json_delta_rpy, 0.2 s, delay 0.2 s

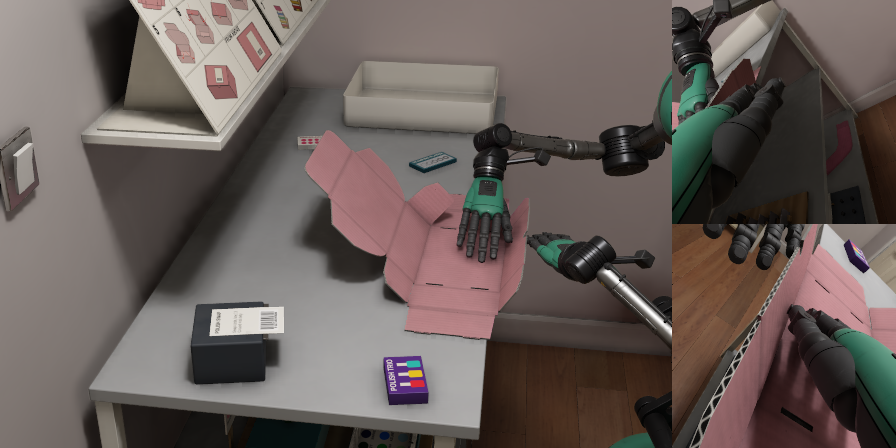R 475 -201 778, 4 12 -99, 23 96 13, 28, tips 51 105 75, 26 143 97, 6 153 103, -18 145 97, -39 121 88. L 371 -38 786, 3 -35 -94, -4 94 -35, 30, tips 55 -104 74, 27 -143 97, 4 -154 102, -18 -144 97, -39 -128 79. Base. Camera 809 1493 1706, -2 -89 -45, -100 3 -2

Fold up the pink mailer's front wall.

{"right": {"position": {"x": 14.8, "y": -1.1, "z": 5.7}, "rotation": {"roll": 0.0, "pitch": 0.0, "yaw": -1.6}, "grip": 0.27, "middle": {"middle_x": -0.3, "middle_y": -0.8, "middle_z": 1.3}}, "left": {"position": {"x": 0.7, "y": 0.0, "z": -0.8}, "rotation": {"roll": -0.5, "pitch": -0.2, "yaw": 0.1}, "little": {"little_x": -1.4, "little_y": 1.1, "little_z": 0.7}}}
